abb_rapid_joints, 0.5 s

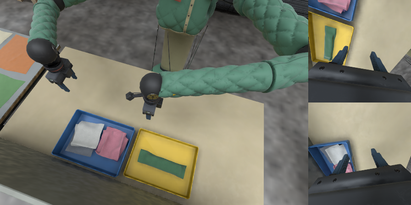R joints 66 59 -59 105 79 -101 -55, 766 -403 231, 4 0 -100, -99 -10 -4, 68. L joints 100 29 -103 102 94 -79 -13, 771 18 232, 5 -1 -100, -99 -10 -5, 67. Torso joints 718. Base. Camera 988 83 847, -39 -9 -92, -31 95 4
T_ROB_R: MoveAbsJ [65.9,59.4,-58.5,104.9,78.6,-101.0,-55.0], vmax, fine, tool0;
T_ROB_R: g_MoveTo 67.5;
T_ROB_L: MoveAbsJ [100.4,29.3,-103.3,101.9,94.4,-78.7,-13.2], vmax, fine, tool0;
T_ROB_L: g_MoveTo 67.5;
Set_torso [717.7];
Set_base [0.0,0.0,0.0];

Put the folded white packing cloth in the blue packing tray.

T_ROB_R: MoveAbsJ [65.0,63.4,-58.2,110.3,82.2,-101.8,-52.7], vmax, fine, tool0;
T_ROB_R: g_MoveTo 70.5;
T_ROB_L: MoveAbsJ [101.0,36.0,-103.1,109.6,95.9,-80.5,-12.4], vmax, fine, tool0;
T_ROB_L: g_MoveTo 70.5;
Set_torso [719.9];
